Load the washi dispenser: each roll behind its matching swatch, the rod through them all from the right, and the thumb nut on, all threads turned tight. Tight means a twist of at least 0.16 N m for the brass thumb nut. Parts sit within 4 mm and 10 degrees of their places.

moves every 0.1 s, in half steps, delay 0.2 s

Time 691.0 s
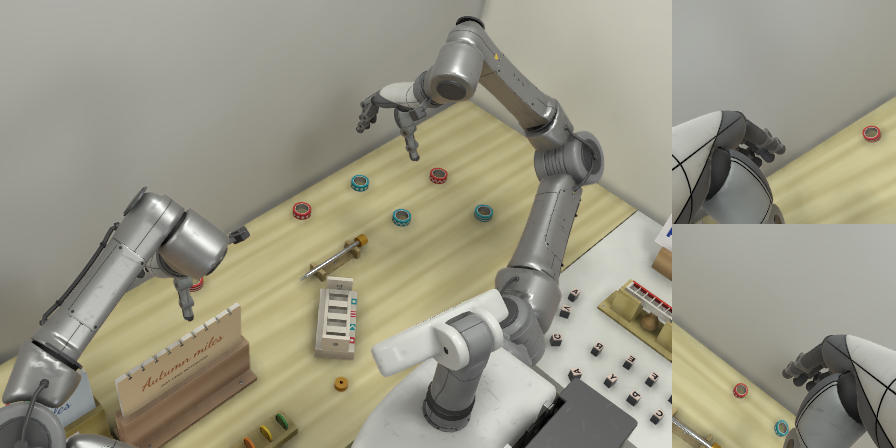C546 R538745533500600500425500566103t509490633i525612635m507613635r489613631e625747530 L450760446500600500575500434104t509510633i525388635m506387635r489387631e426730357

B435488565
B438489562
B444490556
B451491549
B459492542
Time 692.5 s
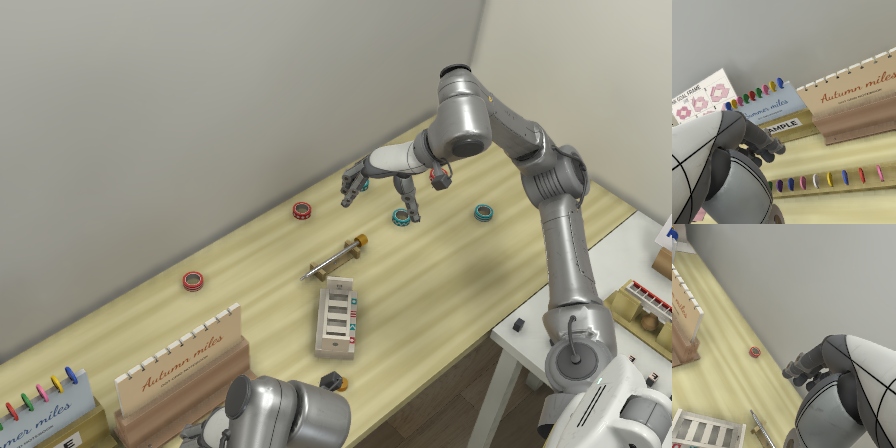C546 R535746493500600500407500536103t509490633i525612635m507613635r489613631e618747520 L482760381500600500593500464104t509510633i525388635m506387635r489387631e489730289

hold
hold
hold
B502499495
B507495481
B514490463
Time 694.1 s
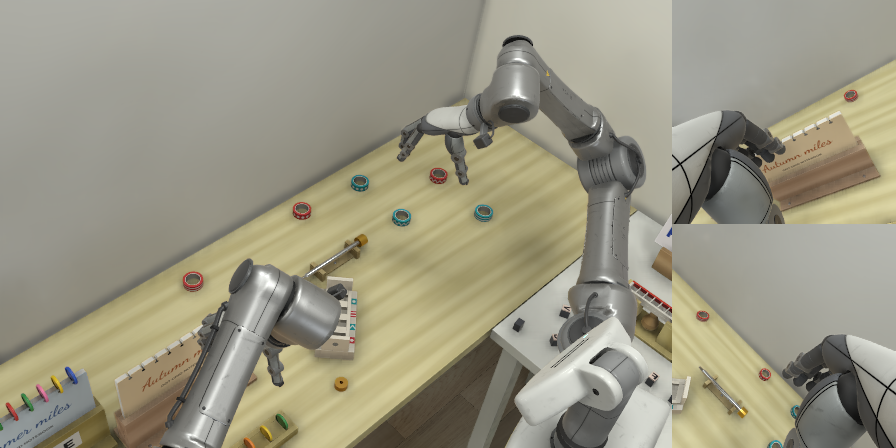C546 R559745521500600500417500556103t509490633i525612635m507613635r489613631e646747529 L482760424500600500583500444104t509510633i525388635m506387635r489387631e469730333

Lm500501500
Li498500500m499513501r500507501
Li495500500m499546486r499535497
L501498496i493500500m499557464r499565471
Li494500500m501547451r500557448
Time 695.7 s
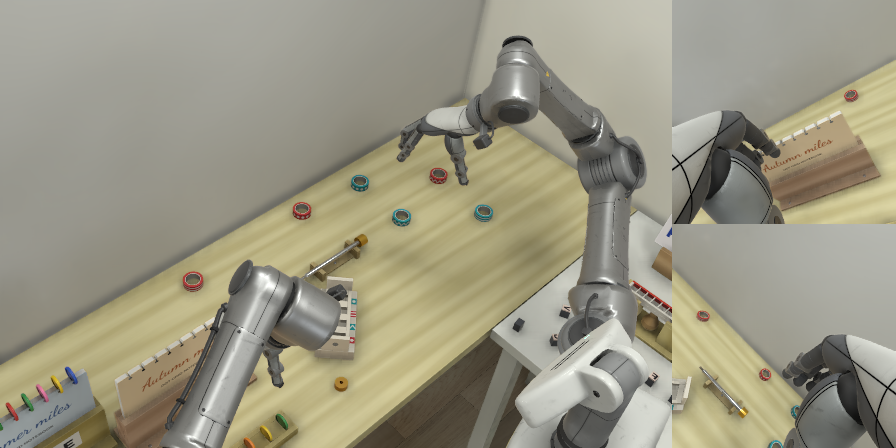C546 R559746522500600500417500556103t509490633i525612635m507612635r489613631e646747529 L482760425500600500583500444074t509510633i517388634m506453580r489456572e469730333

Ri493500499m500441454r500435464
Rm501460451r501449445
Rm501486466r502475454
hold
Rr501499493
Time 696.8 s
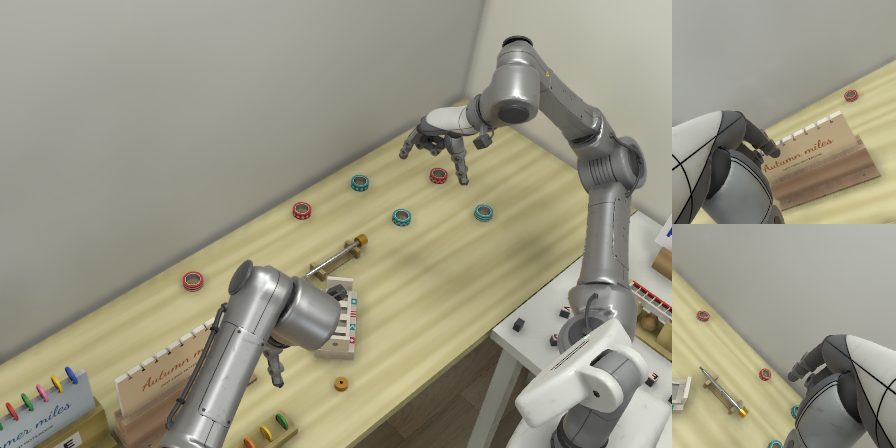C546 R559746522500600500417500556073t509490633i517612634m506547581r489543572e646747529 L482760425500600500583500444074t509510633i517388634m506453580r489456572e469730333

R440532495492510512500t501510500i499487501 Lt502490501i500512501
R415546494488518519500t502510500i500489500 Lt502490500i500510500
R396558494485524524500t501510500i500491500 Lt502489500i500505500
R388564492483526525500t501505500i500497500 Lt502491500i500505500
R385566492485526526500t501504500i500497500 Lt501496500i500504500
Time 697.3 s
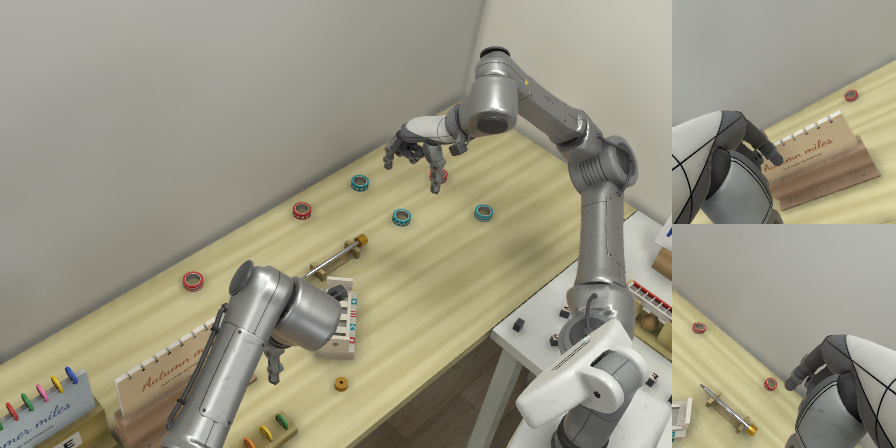C546 R544754521490599494424497564053t511502634i516596636m506547581r489543572e637751531 L482760425500600500583500444054t511498634i516403635m506453580r489456572e469730333

R385566492485524526500t501504500 Li500502500
R385568492485524526500t500502500i500498500m500500499r500500499 Lt500495500i500506500m500500499r500500499
R385570492485526526500t500508500i500492500m500500497r500501497 Lt500499500i500501500m501500500
R388568492486526525500t500501500i500500499m500499500r500500499 Lt500497500i500504500m501500500
R388568492486524525500t500505500i500496500m500499500 Lt500501500i500498500m500500501
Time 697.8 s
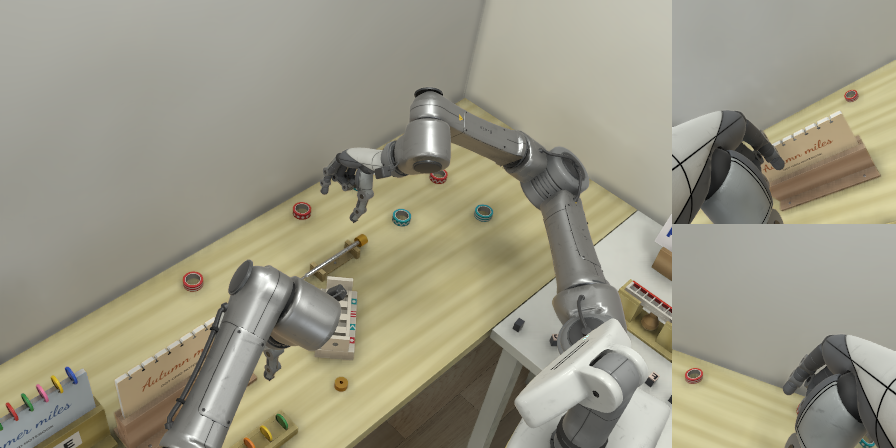C546 R512772519466593483442493581045t512508634i516592636m506547580r489543571e617765533 L482760425500600500583500444043t512490634i516409635m506453580r489456571e469730333

R386572490485524526500t500498500i500504500m500500501e420574483 Li500499500m499500500r500500501
R388574492485524526500r500500501e416578474
R388574492486526525500e417578467
R388576492486526525500
R390578491486524525500i500501500
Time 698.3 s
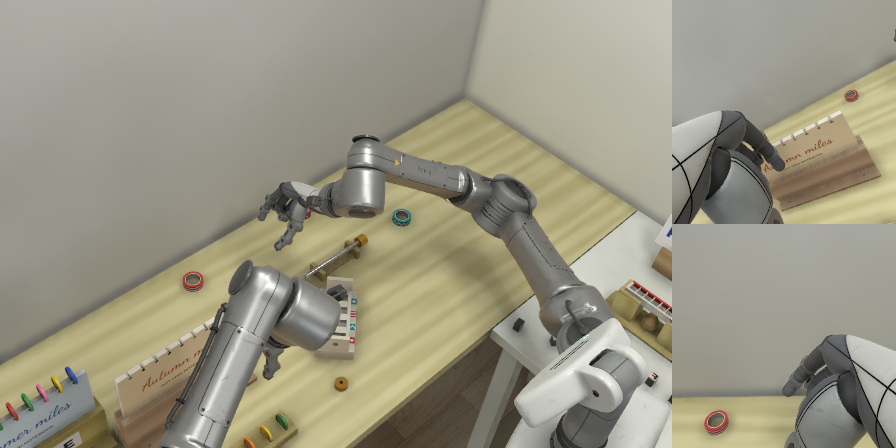C546 R480791517443580480462496593042t512511634i516591635m506547580r489543571e595783528 L482760424500600500583500444043t512490634i516408635m506453580r489456572e469730333

R396580491487522523500
R410580493491518519500
R430576495495514512500
R460558497499508507500
R486538498
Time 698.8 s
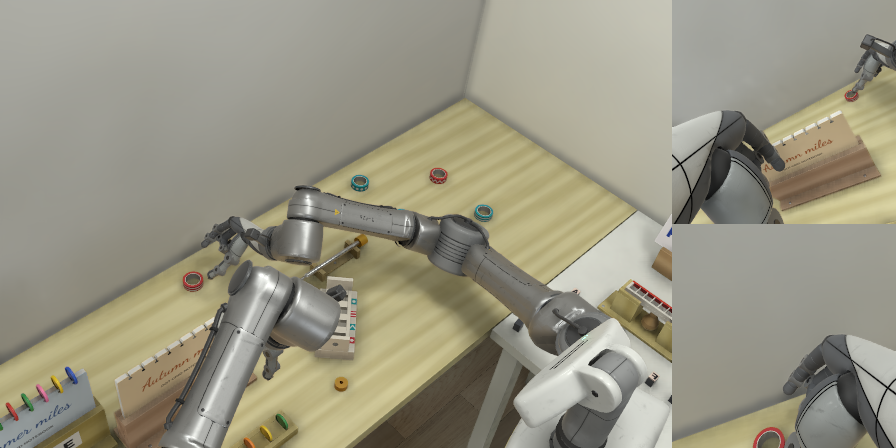C546 R452812515427566484480502598043t512510634i516592635m506547580r489543571e577798516 L482760424500600500583500444043t512490634i516408635m506453580r489456572e469730333

R499518502
hold
hold
hold
hold
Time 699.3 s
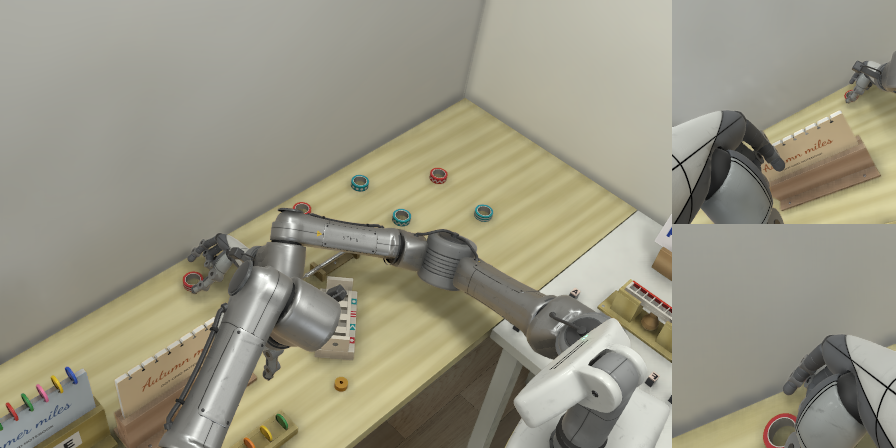C546 R448819515425564485482502598043t512510634i516592635m506547580r489543571e575800514 L482760424500600500583500444043t512490634i516408635m506453580r489456572e469730333

hold
R504496498 L504498498
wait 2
R503498500
hold
R503500500i500498500
R500510497t500503500i500495500
R498520496t501506500i500492500
R500520497t502509500i500490500
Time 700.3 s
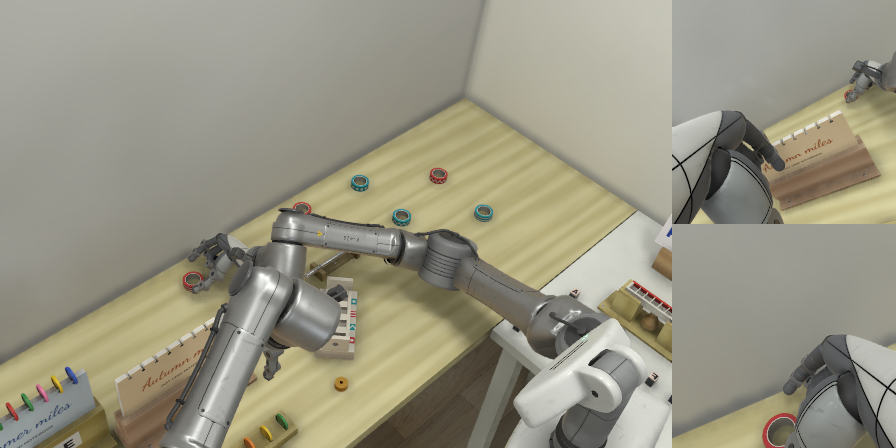C546 R448819515425564485482501598043t512510634i516591635m506547580r489543571e576801514 L482760424500600500583500444043t512490634i516408635m506453580r489456572e469730333

R501514498t501509500i500489500
R501506498t501508500i500489500
Rt501507500i500495500
Rt501507500i500495500
Rt499500499i500495499
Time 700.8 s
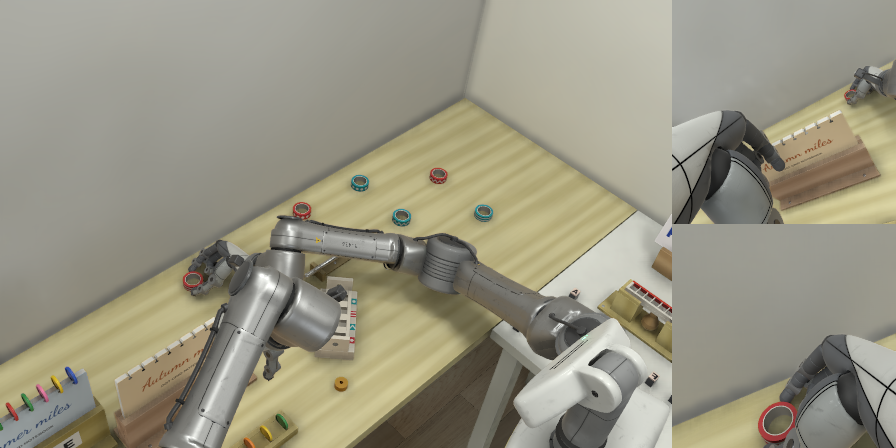C546 R448824515425564485482501598024t514521634i516577636m506547580r489543571e576803513 L482760424500600500583500444043t512490634i516408635m506453580r489456572e469730333

Rt500506498i502488497m500500497r500501497
Rt500512497i502482495r500500497
Rt501516497m500500496r500500497
Rt501518497i501484496m500500497r500500497
R503496500t501518497m500500497r500500497
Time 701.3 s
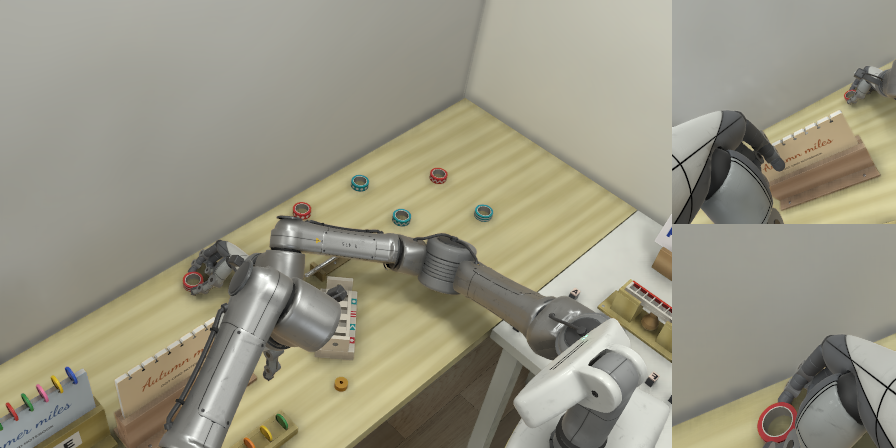C546 R448824515425564485482502598023t514521634i517573635m506547577r489544569e576803513 L482760424500600500583500444043t512490634i516408635m506453580r489456572e469730333

R504482498t501518497m500500497r500500497e497502497
R508462497501498498500t501517497m500500497r500501497
R528436490511488491500t501517497m500500497r500501497
R551420484521478482500t501516497m500500497r500501497
R574424477532468472500t501517497m500500497r500501497 L504496498
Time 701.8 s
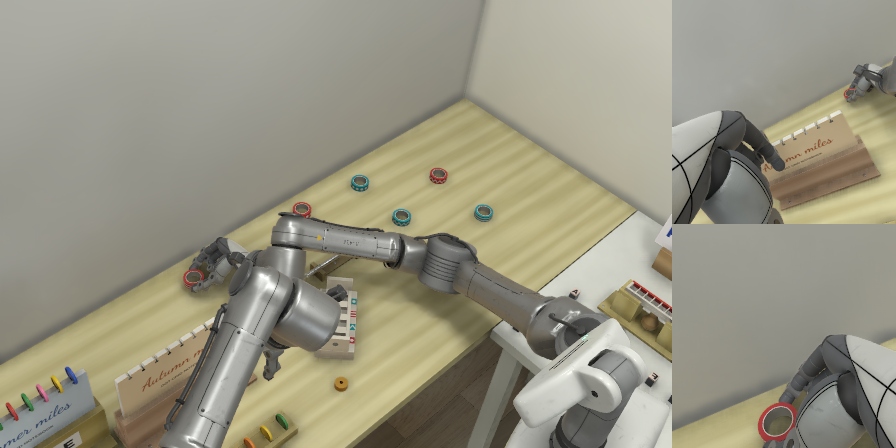C546 R449819514426566485481501598022t514522634i516574635m507547572r489544564e577799515 L482760424500600500583500444043t512490634i516408635m506453580r489456572e469730333

R585438473540458466500t501517497m500501497
R590450470544454462500t501517497r500501499
R594458468544454459500t501517496m500501499r500501499e545432531
R596466467543454460500t501517496
R597472465543454460500t501517496
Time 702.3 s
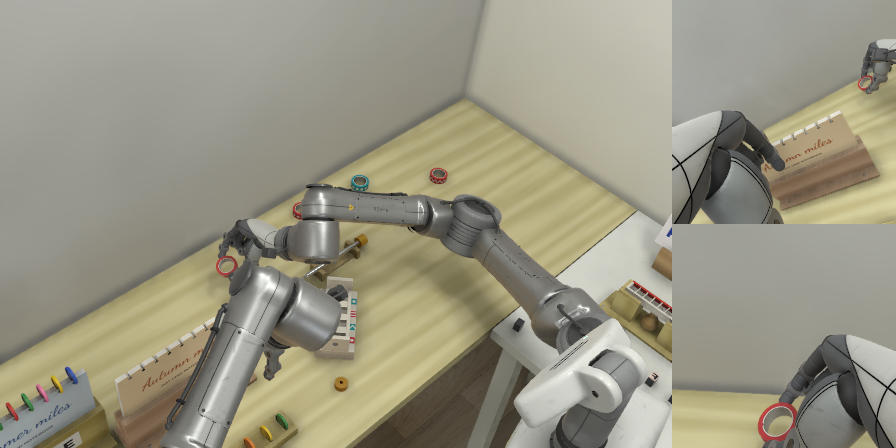C546 R471803508452587491447479582023t514522634i516574635m507548568r489546561e589780526 L483760424500600500583500444043t512490634i516408635m506453580r489456572e469730333

R598476464543454460500t500516497i503483496
R600482462544454459500t500516497
R598490464544454459500t500516497
R597498463543456460500t500517497
R593512464541458462500t500517497
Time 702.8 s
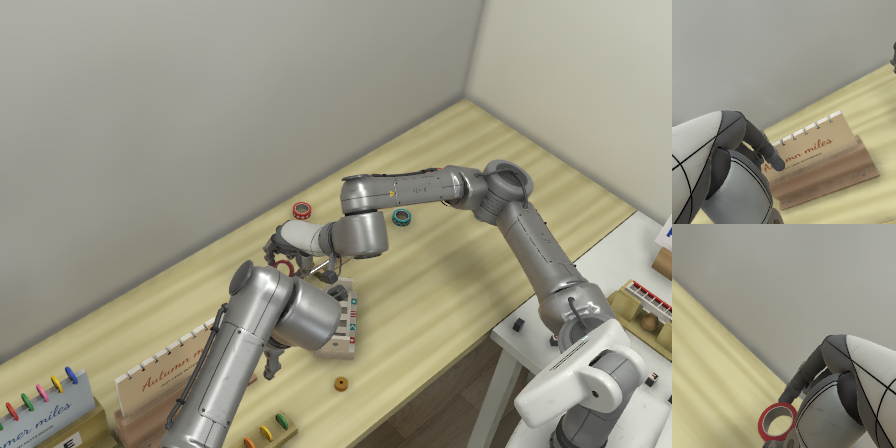C546 R498797500484597517412478542023t514522634i516574635m507548568r489546560e601763531 L483760424500600500583500444043t512490634i516408635m506453580r489456572e469730333

R586526469536464465500t500517497
R562544478523476477500t500517496
R536554486509490489500t500517496
R518546495t500517496
R507528498t500517497
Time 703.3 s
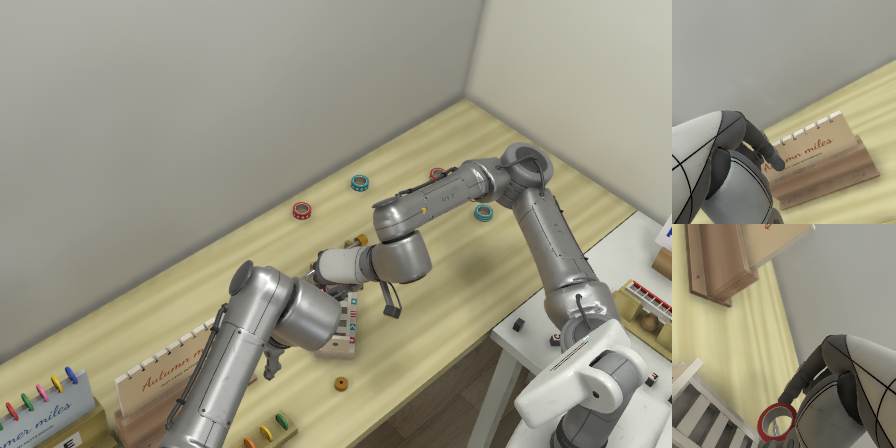C546 R519804493499590544401494509023t514522634i517573635m507548568r489546560e606759532 L483760424500600500583500444043t512490634i516408635m506453580r489456572e469730333

R503512497498500499500t500517497
Rt500517497
Rt500517497
Rt500517497
Rt500517497
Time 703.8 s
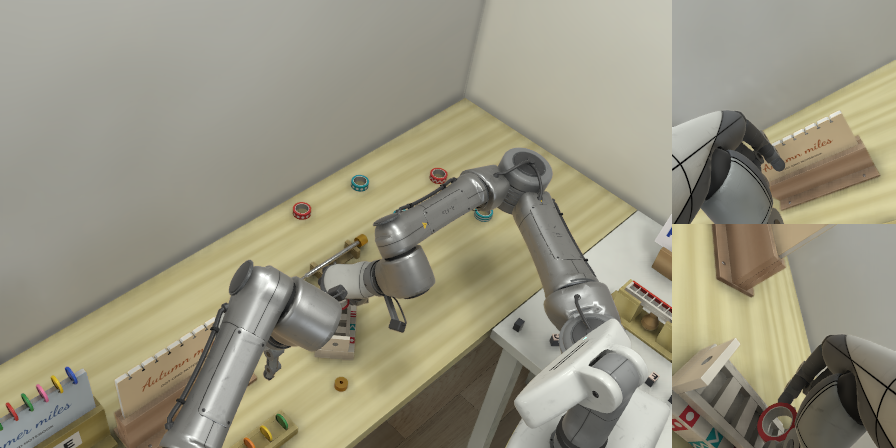C546 R520809493500590544400496508023t514522634i517573635m507548568r489546560e606761532 L483760424500600500583500444043t512490634i516408635m506453580r489456572e469730333

Rt500517496
R501500498t500517496
R500504500503502500500t500517496
R500508500t500517497
R498508499t500517497
R502508501500502500500t500517497
R502504504t500517497
R503504503506500500500t500517497
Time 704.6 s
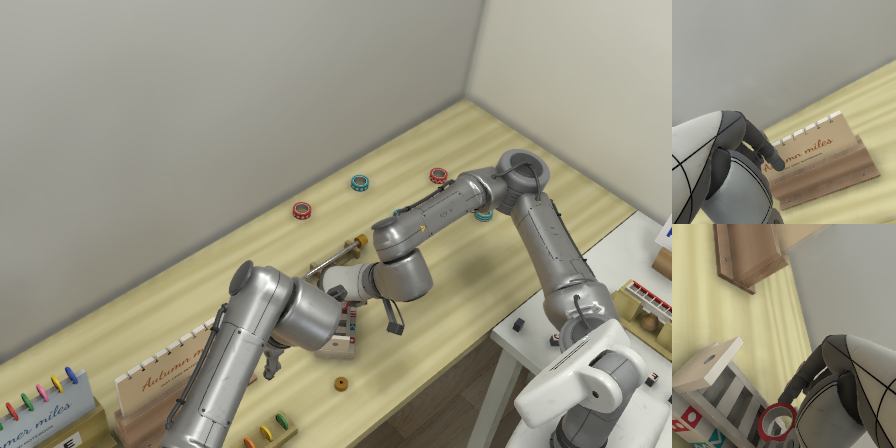C546 R520811493501589545401496509023t514522634i517573635m507548568r489546560e605762532 L483760424500600500583500444043t512490634i516408635m506453580r489456572e469730333

R501506496511500499500t500517497
R501508490520500499500t500517496
R501510487528500498500t500517496
R501510487528500498500t501517497i502484496e448512486
R501506490521500500500t500517497e460514488
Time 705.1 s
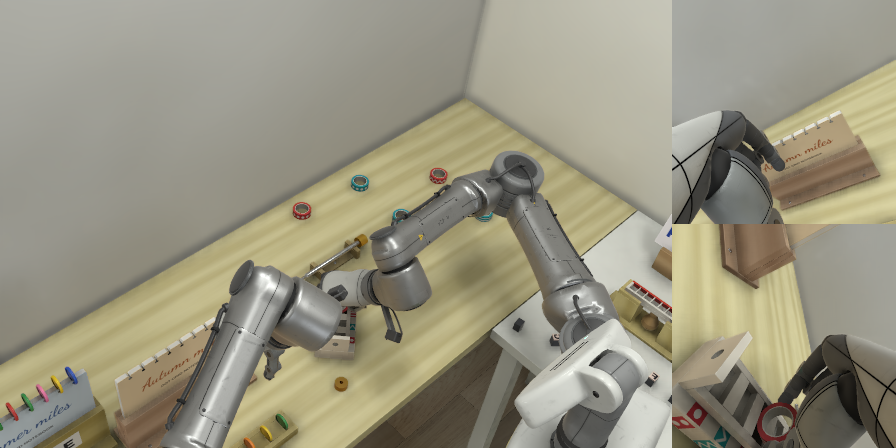C546 R520813493502584554401496509023t514522634i517573635m507548568r489546560e598763530 L483760424500600500583500444043t512490634i516408635m506453580r489456572e469730333

R501502493513500501500t500517497
Rt500517496
Rt500517496
Rt500517496
Rt500516497
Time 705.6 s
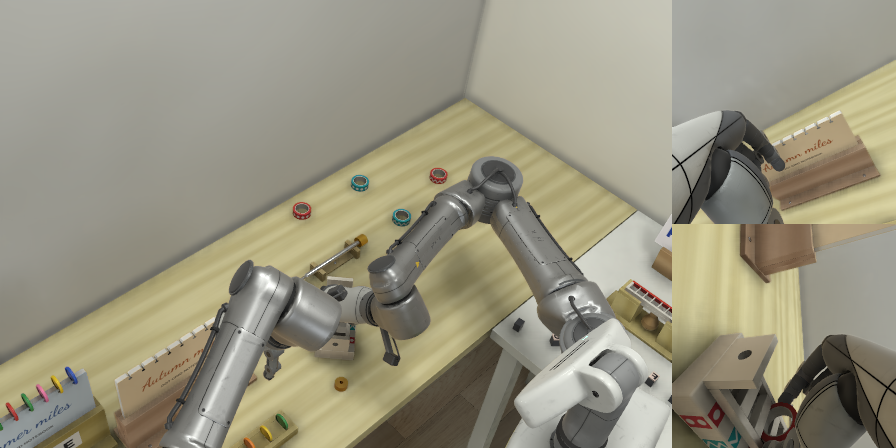C546 R520814492502576565401495509023t514522634i517574635m507548568r489546560e592765528 L483760424500600500583500444043t512490634i516408635m506453580r489456572e469730333

Rt500508499i501491498
Rt500500501i500499500
Rt500499500i500501500
hold
Rt500500499i500501500
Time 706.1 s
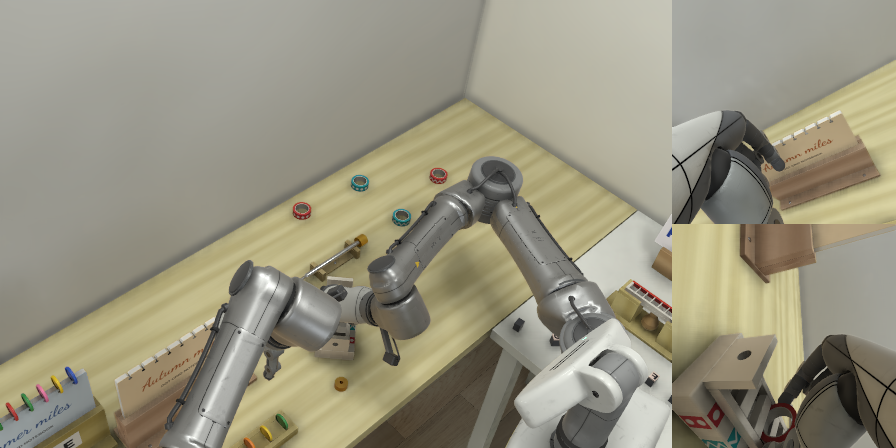C546 R520814492502576565401495509025t513520634i516575636m507548568r489546560e592765528 L483760424500600500583500444043t512490634i516408635m506453580r489456572e469730333

Ri500501500
Rt499496500i500505500m500500501r500500501
Rt499493500i500511500m500499506r500498505
R500496500t498490500i500513500r500497507
Rt499491500i500511500m500500506r500497507
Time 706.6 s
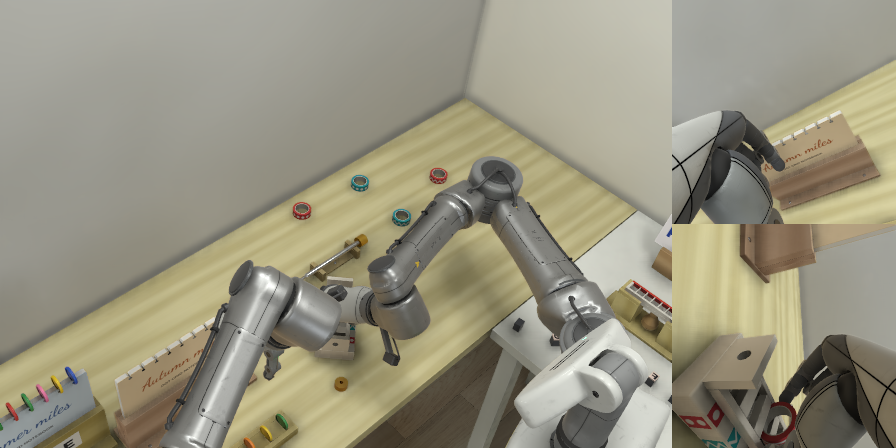C546 R520814492502576565401495509032t513516634i516581636m507548570r489546562e592765528 L483760424500600500583500444043t512490634i516408635m506453580r489456572e469730333

R503488500t499495500m500500506r500499506
R503474500t500499500m500500506r500500504
R504454517495504503500t500501500
R509430545486510509500r500500501
R515428580475520523500r500500501
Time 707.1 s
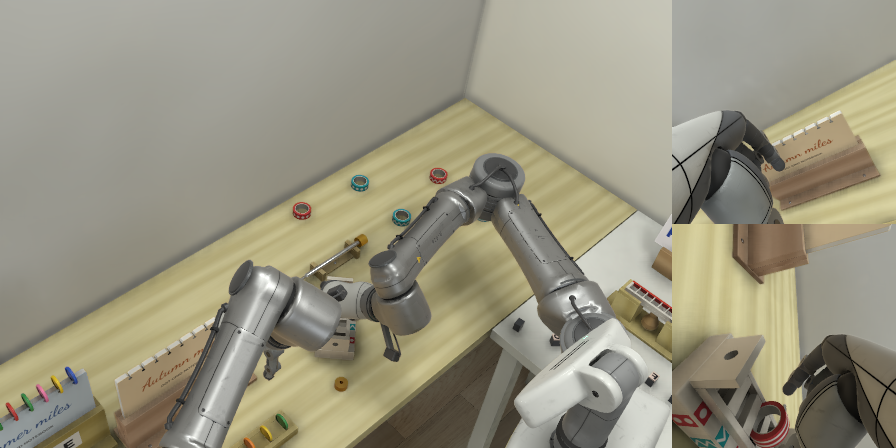C546 R520809493502577564401494510044t512509634i516592636m507547579r489543570e595761529 L483760424500600500583500444043t512490634i516408635m506453580r489456572e469730333

R520450608462530534500 L503498500
R524474627454536540500
R526488634452538543500
R526498634452538543500
R527506636452538543500
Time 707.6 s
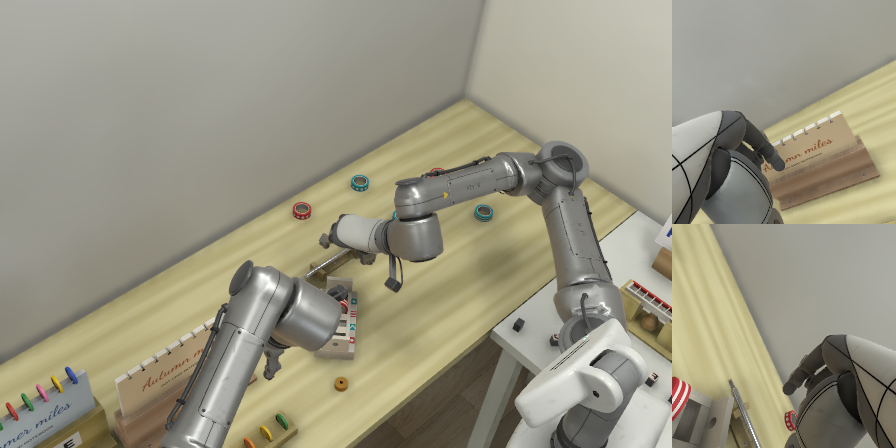C546 R524798521490593534413475542044t512509634i516592636m507547580r489543571e630757533 L483760424500600500583500444043t512490634i516408635m506453580r489456572e469730333

R529512637452538543500
R527518639453538544500
R527524639453538544500
R527530636452538543500
R527536633452540543500
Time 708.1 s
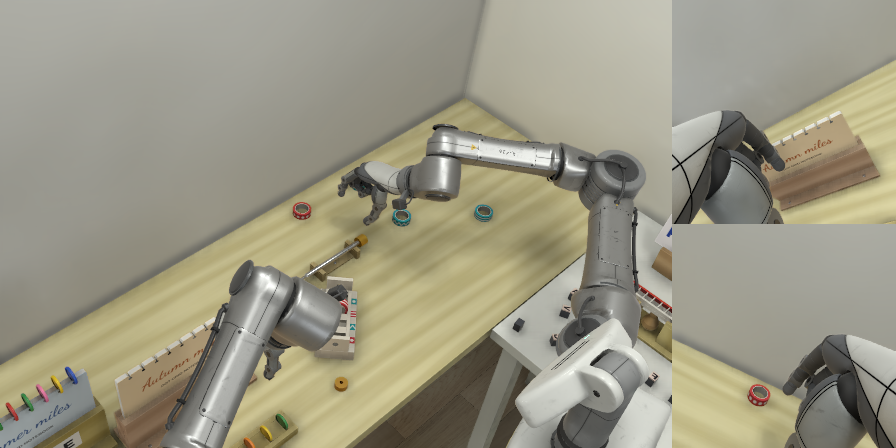C546 R530801557459591500445475580044t512509634i516592636m507547580r489543571e652759529 L483760424500600500583500444043t512490634i516408635m506453580r489456572e469730333

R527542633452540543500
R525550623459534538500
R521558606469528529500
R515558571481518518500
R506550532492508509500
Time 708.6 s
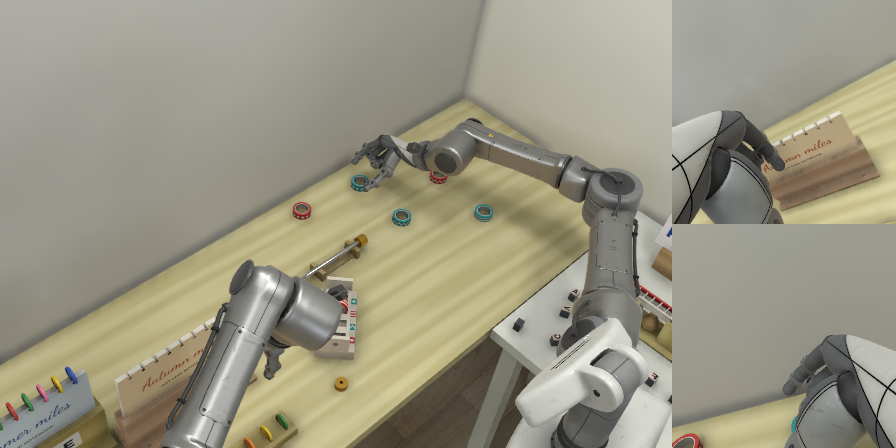C546 R535811591428568485478499598044t512509634i516592636m507547580r489543571e652773529 L483760425500600500583500444043t512490634i516408635m506453580r489456572e469730333

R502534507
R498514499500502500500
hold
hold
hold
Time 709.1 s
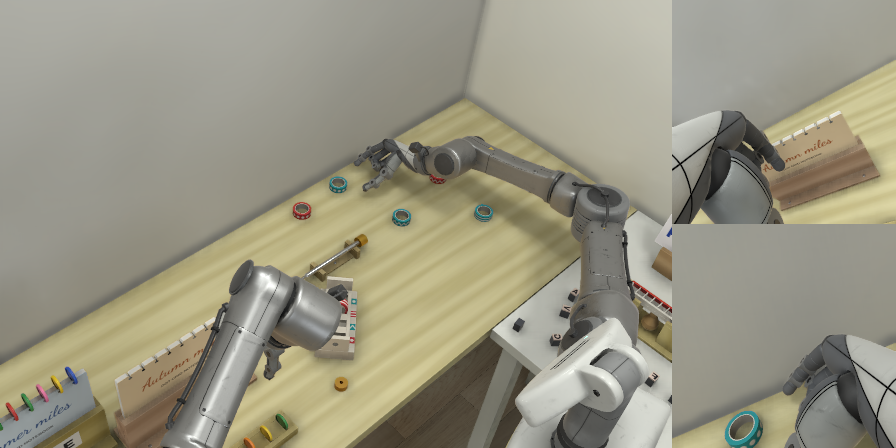C546 R536819595425564485482502598044t512509634i516592636m507547580r489543571e650780529 L483760424500600500583500444043t512490634i516408635m506453580r489456572e469730333

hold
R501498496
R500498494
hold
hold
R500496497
